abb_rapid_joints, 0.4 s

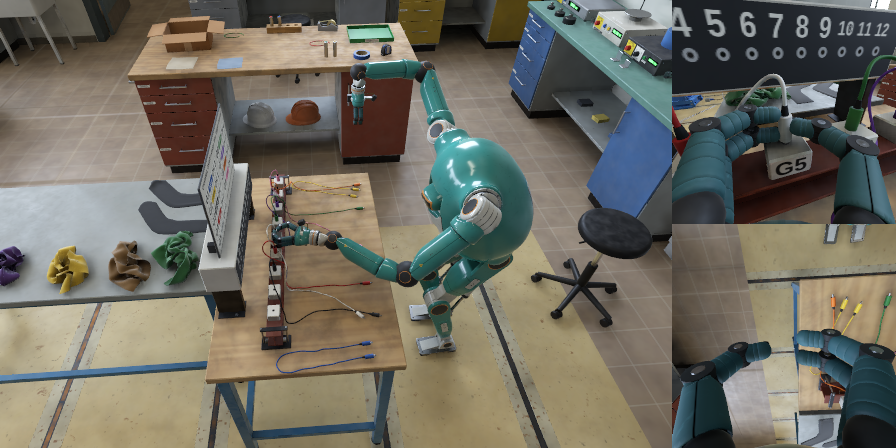R joints 64 117 -34 101 114 -94 -76, 393 -493 259, 1 0 -100, 1 100 0, 24, tips 0 -21 129, 12 20 130, -12 20 131. L joints 62 21 -26 74 -28 -22 146, 774 65 135, 96 -28 0, -28 -96 -8, 7, tips 0 13 129, 12 -11 130, -12 -10 130. Torso joints 416. Base. Camera 613 1219 1300, -5 -71 -70, -100 8 -1
T_ROB_R: MoveAbsJ [64.2,116.9,-34.1,100.6,114.4,-93.6,-76.4], vmax, fine, tool0;
T_ROB_R: g_MoveTo 24.5;
T_ROB_R: Set_thumb [0.0,-21.4,129.5];
T_ROB_R: Set_index [11.5,20.3,130.2];
T_ROB_R: Set_middle [-11.5,20.1,130.5];
T_ROB_L: MoveAbsJ [62.0,21.5,-26.3,74.3,-27.6,-22.0,146.3], vmax, fine, tool0;
T_ROB_L: g_MoveTo 6.9;
T_ROB_L: Set_thumb [0.0,13.5,128.9];
T_ROB_L: Set_index [11.5,-11.1,130.1];
T_ROB_L: Set_middle [-11.5,-10.0,129.7];
Set_torso [415.6];
Set_base [0.0,0.0,0.0];

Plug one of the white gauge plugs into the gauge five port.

T_ROB_R: MoveAbsJ [64.3,116.4,-33.7,100.3,114.1,-94.1,-76.2], vmax, fine, tool0;
T_ROB_R: g_MoveTo 24.3;
T_ROB_R: Set_thumb [0.0,-22.1,130.0];
T_ROB_R: Set_index [11.5,20.9,130.3];
T_ROB_R: Set_middle [-11.5,20.7,130.6];
T_ROB_L: MoveAbsJ [61.2,20.4,-25.1,72.5,-29.6,-20.2,146.7], vmax, fine, tool0;
T_ROB_L: g_MoveTo 0.0;
T_ROB_L: Set_thumb [0.0,-5.3,116.0];
T_ROB_L: Set_index [11.5,5.9,120.1];
T_ROB_L: Set_middle [-11.5,5.0,120.8];
Set_base [0.0,-0.1,0.0];
